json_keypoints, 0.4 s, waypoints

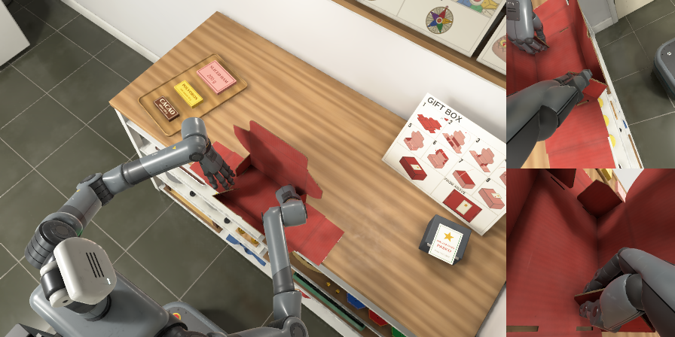R 658 -112 841, 26 -16 -95, 52 85 0, 0, tips 17 38 123, 24 51 124, 6 51 123, -13 51 119. L 557 181 928, -10 43 -90, -20 87 44, 28, tips 58 -103 74, 33 -142 97, 6 -153 101, -22 -142 100. Base. Camera 107 -406 2245, 37 30 -88, 59 -81 -3
{"right": {"points": [627.4, -93.4, 955.5, 652.8, -120.7, 841.0, 663.3, -103.6, 841.0], "thumb": [16.9, 37.6, 122.8], "index": [23.8, 51.0, 124.0], "middle": [5.6, 50.6, 123.0], "ring": [-12.9, 50.7, 119.5]}, "left": {"points": [568.7, 128.8, 1035.4, 551.8, 201.7, 938.5, 561.5, 159.6, 917.1], "thumb": [58.3, -102.9, 74.4], "index": [33.3, -142.2, 96.7], "middle": [5.6, -153.0, 101.4], "ring": [-21.6, -142.0, 100.1]}, "base": [0.0, 0.0, 0.000]}

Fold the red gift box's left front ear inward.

{"right": {"points": [627.2, -94.2, 939.7, 649.6, -123.1, 824.9, 659.9, -106.0, 824.4], "thumb": [21.3, 69.7, 107.1], "index": [22.8, 32.9, 114.9], "middle": [5.6, 43.5, 119.6], "ring": [-13.0, 50.2, 119.2]}, "left": {"points": [583.8, 179.1, 1027.8, 553.7, 242.5, 927.5, 572.9, 202.5, 908.1], "thumb": [57.5, -103.6, 74.1], "index": [33.2, -143.5, 94.9], "middle": [5.6, -152.9, 101.5], "ring": [-21.8, -144.5, 96.3]}, "base": [-0.3, 0.0, 0.000]}
